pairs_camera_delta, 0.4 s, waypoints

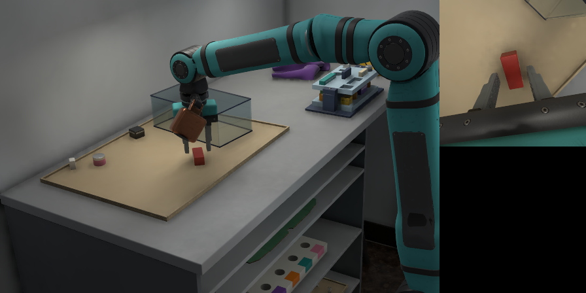R -58 1 1683, 6 91 41, 99 -10 10, 46. Base. Camera 735, -6 -91 -41

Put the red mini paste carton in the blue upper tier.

position x=+1 y=+9 z=+4 | base forward=+0 left=+0 turn_left=+0.0
